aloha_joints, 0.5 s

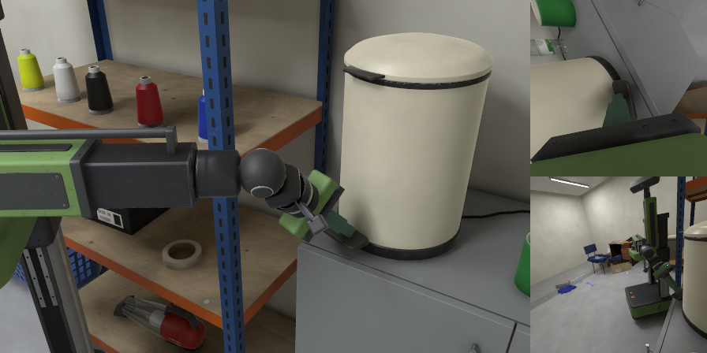R joints -79 129 30 -53 46, 99 809 861, -28 67 -69, 27 -63 -73, 0. Torso joints 538. Camera 788 528 1369, -87 16 -47, 19 98 -2
[-1.382, 0.129, 0.531, -0.924, 0.799, 0.00, 0.538]

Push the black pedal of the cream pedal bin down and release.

[-1.382, 0.129, 0.533, -0.920, 0.797, 0.00, 0.538]
